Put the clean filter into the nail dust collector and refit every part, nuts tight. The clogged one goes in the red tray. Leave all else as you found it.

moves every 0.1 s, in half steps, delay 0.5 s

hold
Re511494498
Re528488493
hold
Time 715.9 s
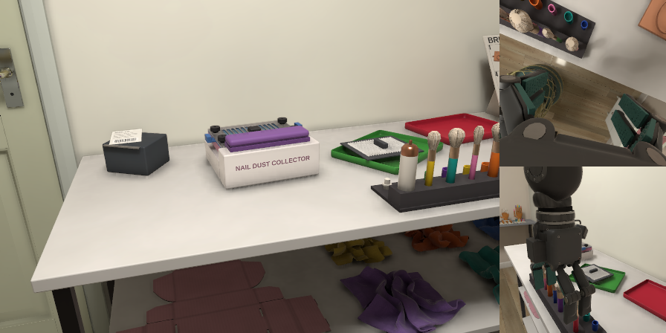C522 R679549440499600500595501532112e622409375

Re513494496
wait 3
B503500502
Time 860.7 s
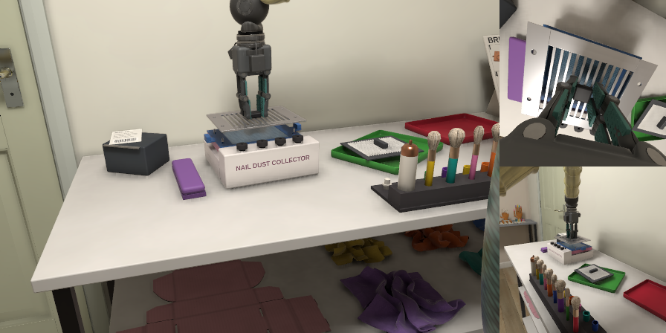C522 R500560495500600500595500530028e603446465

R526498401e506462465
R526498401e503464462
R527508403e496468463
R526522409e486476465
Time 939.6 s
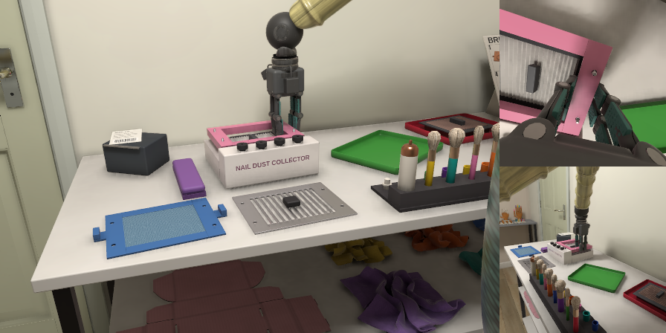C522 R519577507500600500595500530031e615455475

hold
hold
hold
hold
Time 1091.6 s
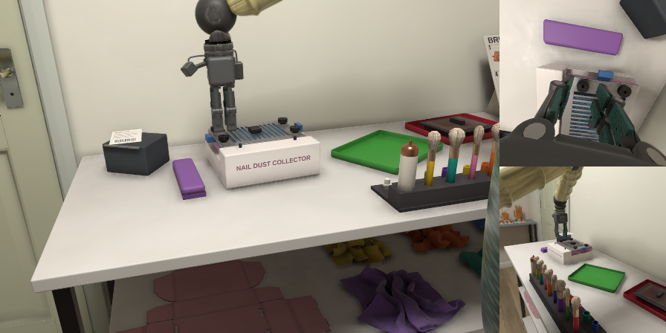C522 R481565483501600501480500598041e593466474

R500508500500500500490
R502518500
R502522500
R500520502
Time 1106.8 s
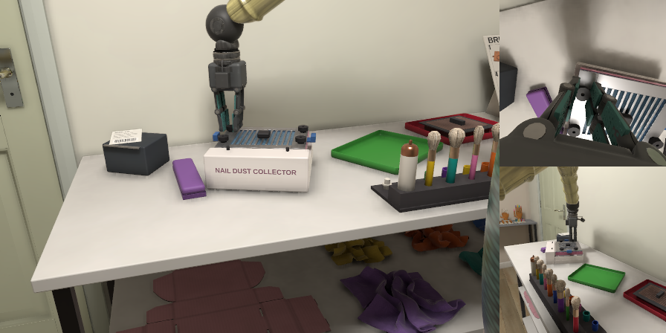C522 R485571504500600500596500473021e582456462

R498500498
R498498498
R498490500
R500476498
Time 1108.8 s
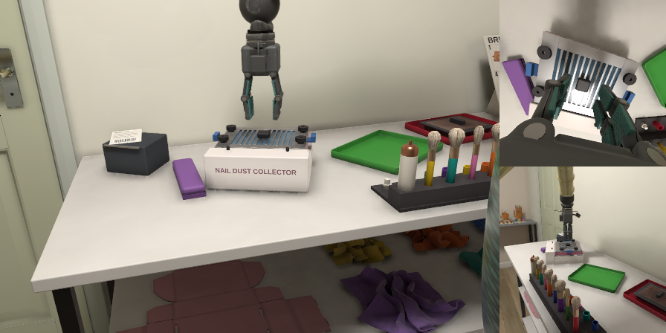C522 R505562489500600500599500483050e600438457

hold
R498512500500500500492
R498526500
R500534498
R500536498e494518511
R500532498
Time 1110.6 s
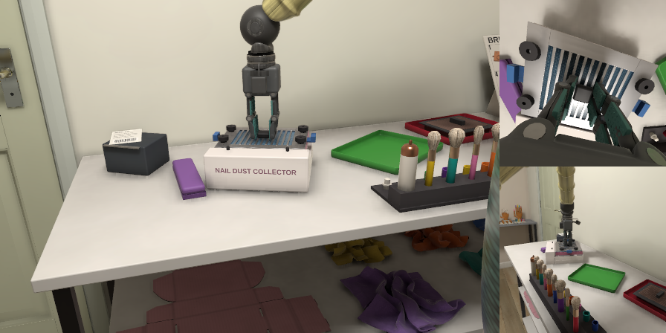C522 R505572489500600500599500483028e596443459

R497500506500492500500
R494500511500484500500
R493500515500480500500
R491500517500478500500
R489500516500476500500
R491500515500476500500
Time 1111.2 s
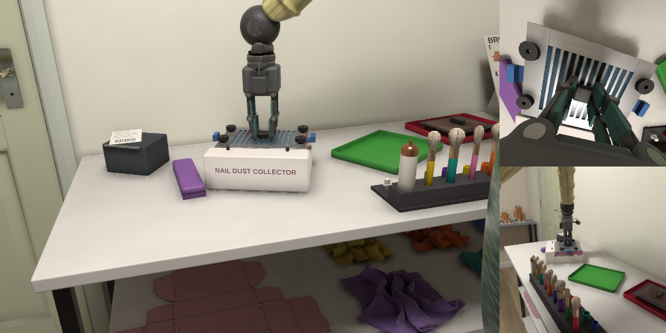C522 R505572490500600500599500485028e596443460

R493500517500476500500
R491500517500478500500e508522522
R491500517500478502500e509520520
R491500517500478502500e505518515
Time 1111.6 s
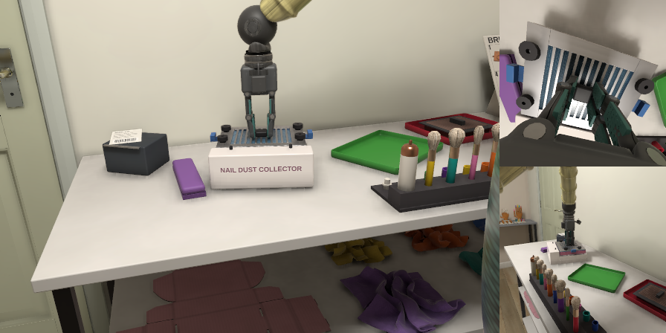C522 R503572493500600500600500501028e597447463

R491500515500478502500e503518515
R492500511500482500500e504516513
R495500507500490500500e505510509
R500500502e504502503
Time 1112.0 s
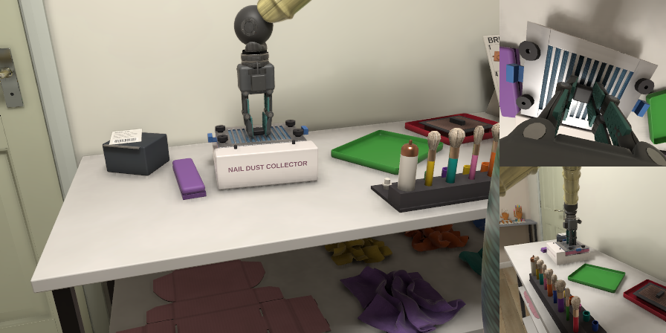C522 R501572498500600500598500520028e598451467

Re502500500
hold
hold
R500500500500498500510
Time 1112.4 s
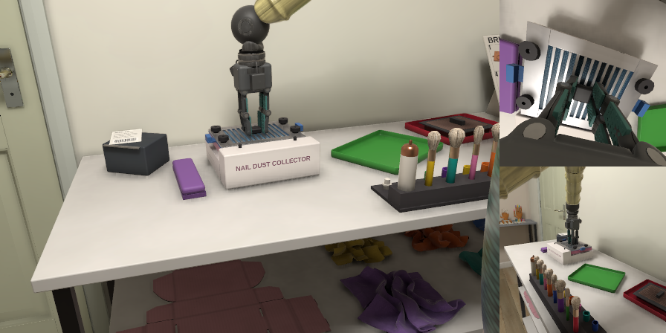C522 R499572499500600500596500530028e598454469

hold
hold
hold
R500496500
R500486500
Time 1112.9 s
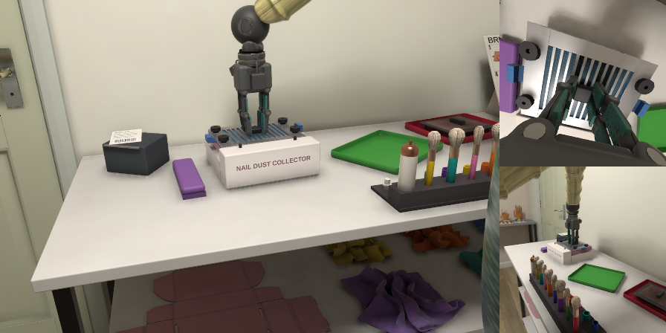C522 R500572499500600500595500530029e598454469

R496474497
R486460489
R471456481500500500526
R449470467
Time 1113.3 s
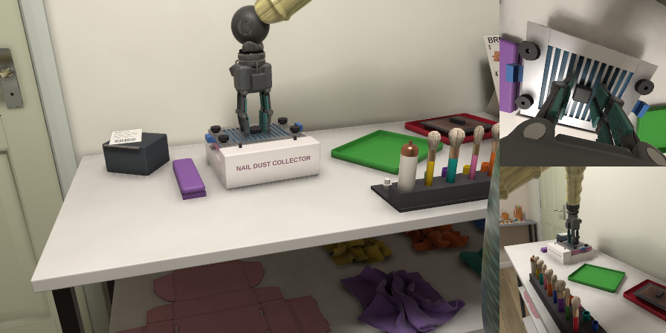C522 R500572500500600500595500530038e599454469

R431488453500502500500e447504478
R416498444e435514476
R411500443e428518471
R411504441e427520467
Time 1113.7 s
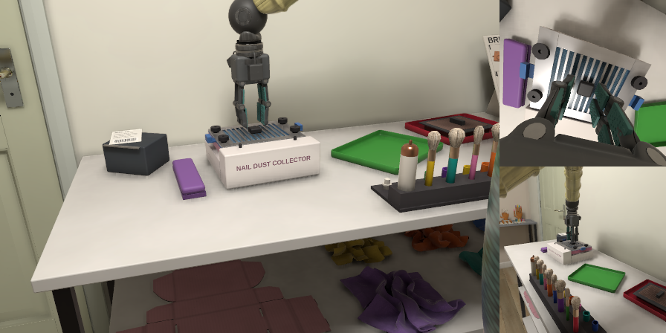C522 R496564498500600500595500530041e598451466

R413508442e429522467
R424526450e434530474
R440548459500502502500e440538481
R460566473e455542492
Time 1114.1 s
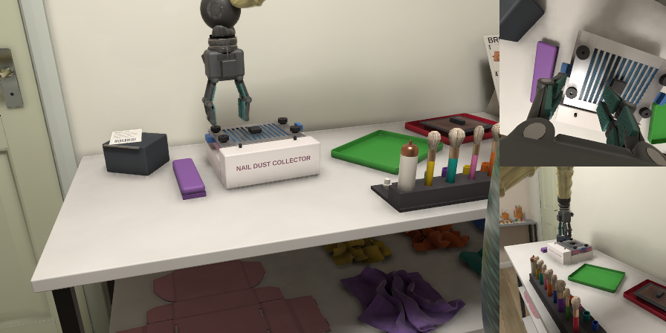C522 R479563486500600500596500530064e584453461

R478572486e467542500
R493558495e481530505
R498538498e491518505
R502514500
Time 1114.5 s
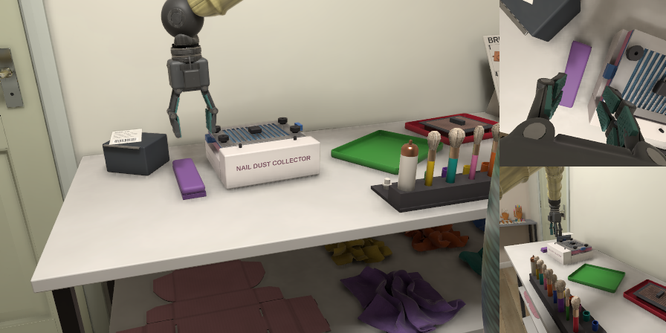C522 R463568475501600500596500529064e569459455

R502504500
hold
hold
hold
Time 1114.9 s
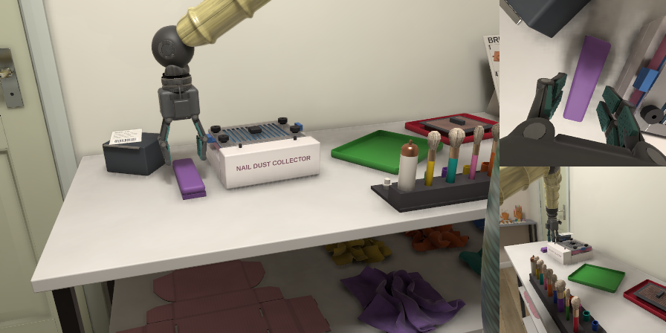C522 R459581473500600500596500529064e564466455

R500508500
R500516500
R500524500
R500526500
R500526500
R500524500
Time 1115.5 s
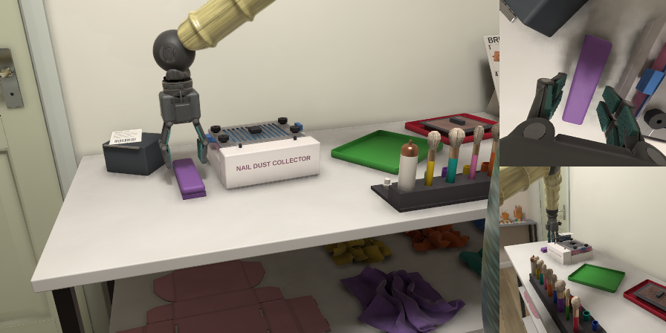C522 R460582473500600500596500529064e563467455

R500522500
R500518500
hold
R500502498
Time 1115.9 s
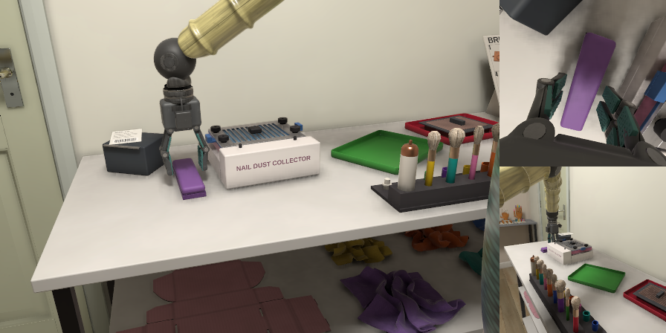C522 R460587474500600500596500529064e562470455

R500498498500500500481
hold
hold
hold
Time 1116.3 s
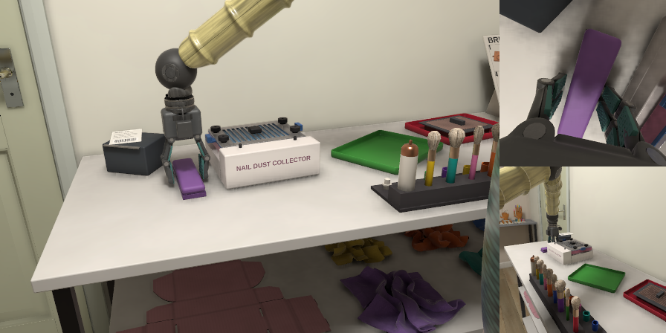C522 R460591474500600500596500529064e561472456

hold
hold
R500488500
R500474500e506488499
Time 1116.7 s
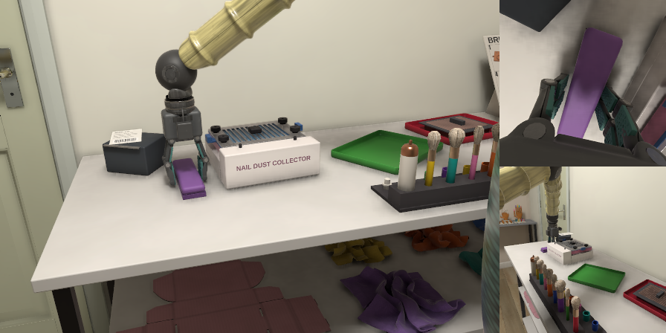C522 R460591474500600500596500529050e561472456

R500448500e514476499
R502424500e519464495
R506406501500494500500e527454495
R514404499500486500500e535452498
R535420500500468498500e551454511
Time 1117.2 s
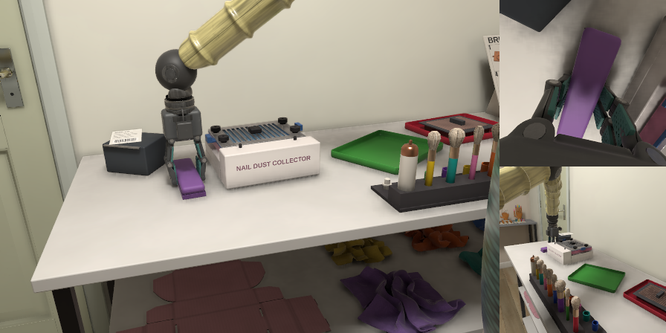C522 R459590474500600500596500529050e562470455

R555442502500448498500
R568464504498436500500
R573480503498430500500
R575492503498428498500e577496544
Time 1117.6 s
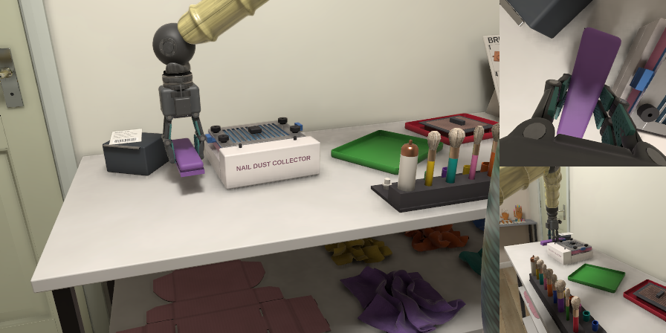C522 R460573474499600500595500532050e568461454

R575498503500428498500e579504547
R575502503500428500500e577506544
R575500503498428500500e576508540
R575500503498428498500e577512538
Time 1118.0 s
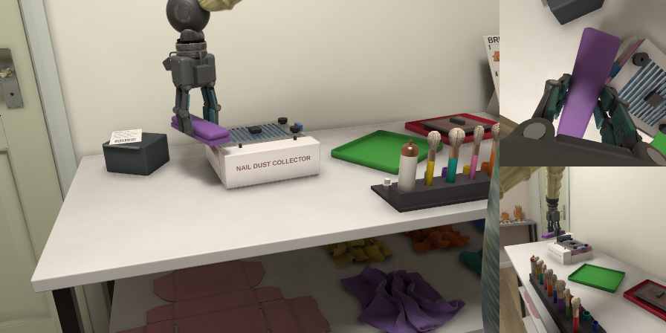C522 R475561474499600500569500572050e583453461

R573502503500430498500e575514534
R561512501500440500500e562516529
R547520500498454500500e542518524
R526526501498474498500e520516516
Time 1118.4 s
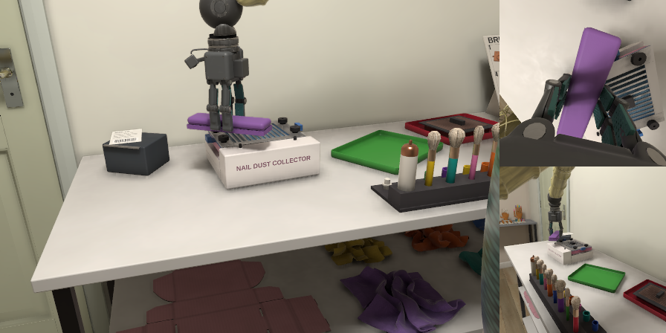C522 R489561475499600501527500596050e601454471

R510526500500490498500e503514509
R502516500
hold
hold
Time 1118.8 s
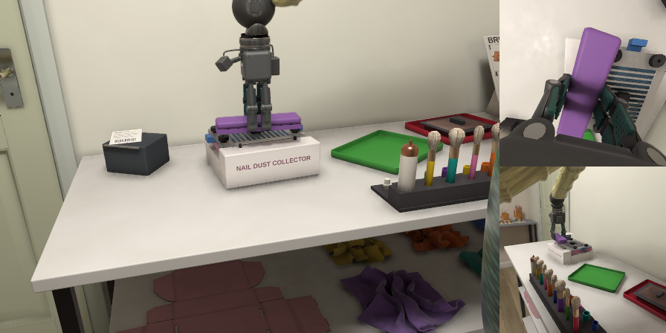C522 R504563475499600500479500598050e615458477

hold
hold
hold
hold
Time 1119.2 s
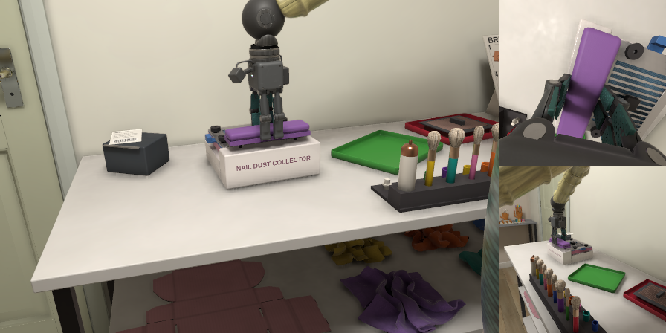C522 R506567476500600500471500596050e615460478

R498502500
R496504499500502500500
R498506500
R498506500
R500508500
R500508500
R500512500
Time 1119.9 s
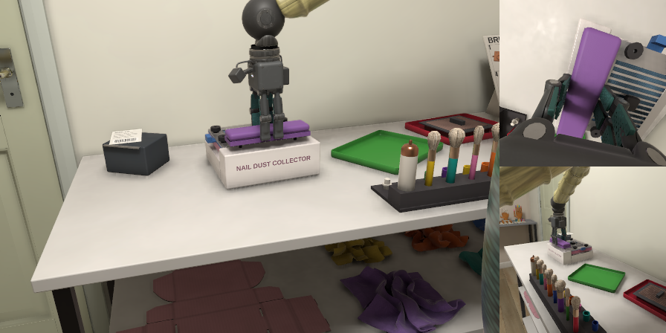C522 R506568476500600500471500596050e615460478

R500516500
R500500500
hold
hold
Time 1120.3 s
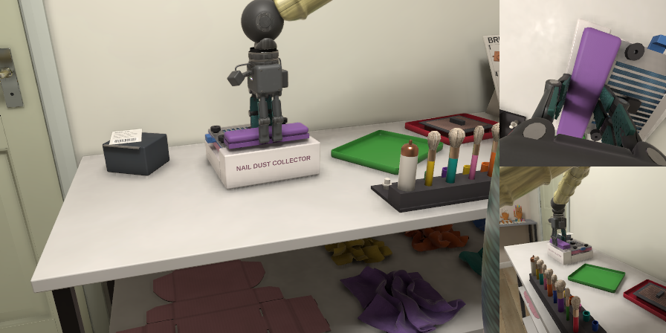C522 R506569476500600500472500596050e614460478

hold
hold
hold
hold
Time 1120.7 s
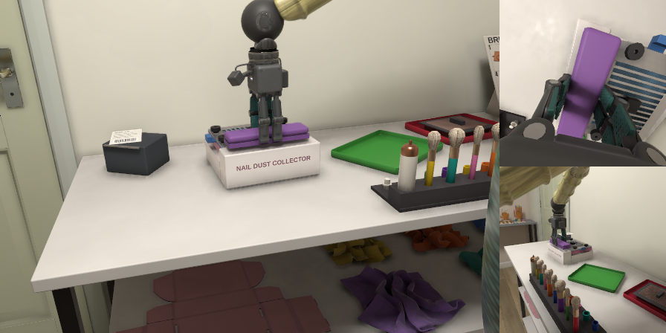C522 R506569476500600500472500596050e614460478

R500502500
R500504500
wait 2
R500506500
hold
R502506500
R500506498
hold
R498504500
hold
R498506502
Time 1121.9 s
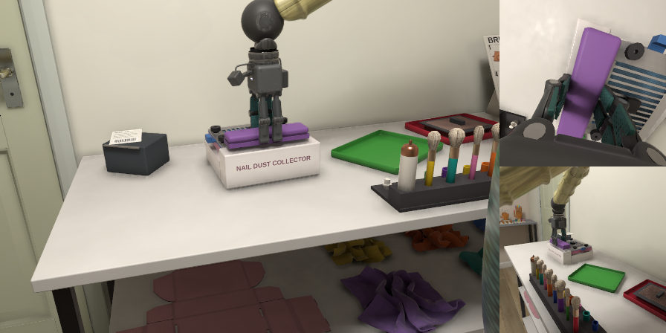C522 R506569476500600500472500596050e614460478

R500506502
R502506502
R504506503
R504506501
R504504499
R505506497
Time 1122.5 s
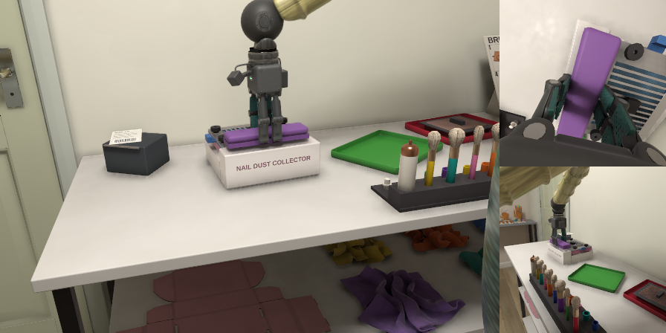C522 R506569476500600500472500596050e614460478

R501504496
R496500499
R496502499500500502500
R498506500499500506500
R498508500499498508500
